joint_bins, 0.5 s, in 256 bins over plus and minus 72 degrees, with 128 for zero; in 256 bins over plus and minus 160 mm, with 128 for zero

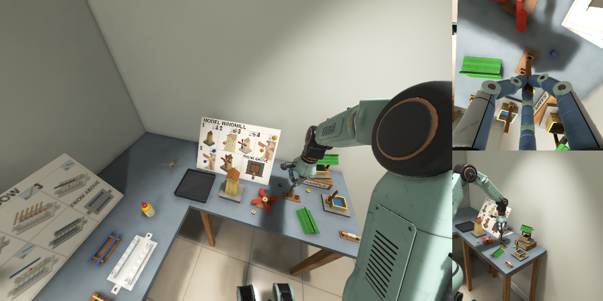R joints 16 19 107 4 45 7, 432 -124 136, 0 0 -100, 90 -43 0, 3, tips 0 -9 147, 8 5 147, -9 5 147. Torso joints 230. Base. Camera 57 206 702, 72 -3 -69, -5 -100 0

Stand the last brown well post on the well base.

140 119 134 131 132 177 0 128 128 128 128 128 128 128 128 128 128 128 128 128
